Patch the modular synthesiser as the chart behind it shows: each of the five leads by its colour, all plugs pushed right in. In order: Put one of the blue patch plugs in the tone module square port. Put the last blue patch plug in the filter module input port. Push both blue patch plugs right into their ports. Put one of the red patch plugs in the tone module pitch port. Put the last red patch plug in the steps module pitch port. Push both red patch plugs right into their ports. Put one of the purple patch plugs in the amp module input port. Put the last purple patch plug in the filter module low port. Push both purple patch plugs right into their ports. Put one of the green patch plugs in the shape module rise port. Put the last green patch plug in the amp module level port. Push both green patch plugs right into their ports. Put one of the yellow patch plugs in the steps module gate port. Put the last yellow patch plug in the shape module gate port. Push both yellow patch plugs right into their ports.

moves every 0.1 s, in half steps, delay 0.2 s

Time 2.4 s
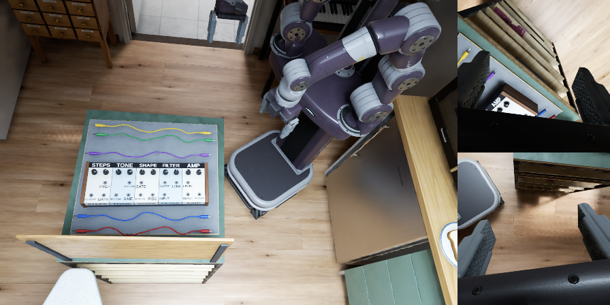C564 R518713457493592462406481472094e579621477 L561716383500600500561500421094e618624398

B511422563
B510422563
B510423563
B510423562
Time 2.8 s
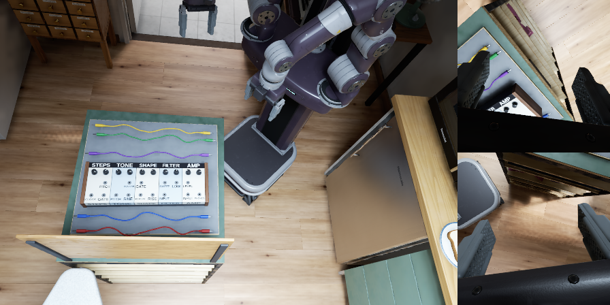C564 R497713461499592461412481457094e558621489 L551716395500600499573500431094e608624416

B510423561
B510425560
R499500498 B509427559
B509428558
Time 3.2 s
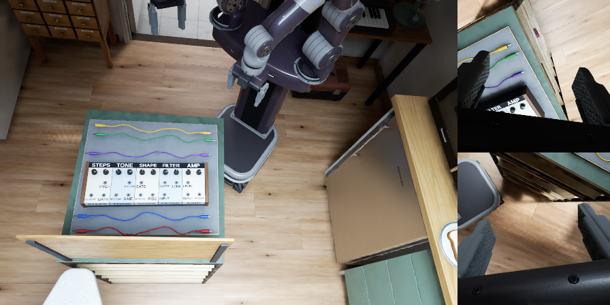C564 R474713461506592462421481442094e528621500 L538716406500600499584500446094e590624436

B509431556
B509433554
B508435552
B507438550
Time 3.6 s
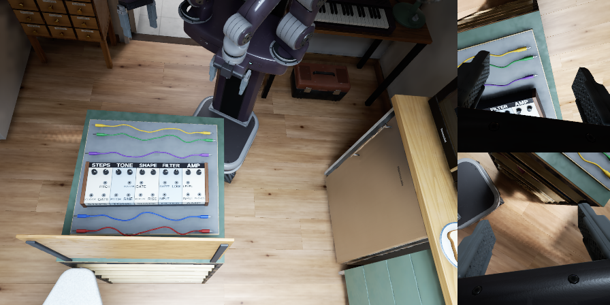C564 R452713457513592463431481430094e499621504 L525716414500600499592500460094e571624453

B507441548
B506445545
B506448542
B505452539
